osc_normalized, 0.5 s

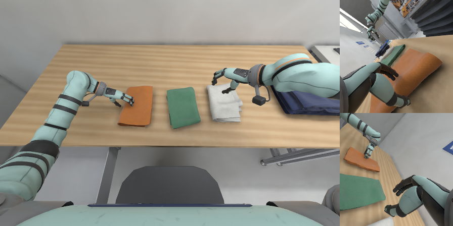R 454 -190 990, 18 18 -97, 68 69 25, 35, tips 13 15 104, 18 63 105, 4 63 105. L 478 223 833, 0 -23 -97, 1 97 -23, 54, tips 12 -6 105, 18 -73 105, 3 -73 105. Base. Head 0 53. Camera 131 0 1352, 50 0 -87, 0 -100 0

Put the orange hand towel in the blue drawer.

[0.000, 0.000, 0.000, 0.000, 0.000, 0.000, 0.13, 0.000, 0.000, 0.000, 0.000, 0.000, 0.000, 0.000, 0.000, 0.000, 0.004, -0.006, -0.035, 0.000, 0.000, 0.000, -0.35, 0.000, 0.000, 0.000, 0.000, 0.000, 0.000, 0.000, 0.000, 0.000, 0.000, 0.000, 0.000, 0.000, 0.000]
